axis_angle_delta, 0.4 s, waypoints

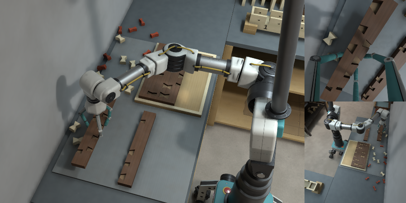R 710 72 878, -1 0 -100, -100 1 1, 62, tips 0 -48 199, 29 18 199, -25 17 199. Base. Camera 262 955 2259, 15 -61 -78, -96 -27 2

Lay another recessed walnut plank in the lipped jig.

position: -0.2 0.1 0.2; rotation: 0.04 -1.00 -0.01 0.5; gripper: 4.7; thumb: 0.0 1.9 -0.2; index: -0.1 -1.1 -0.2; middle: 0.3 -1.5 -0.3
base: -6.8 -3.1 0.0
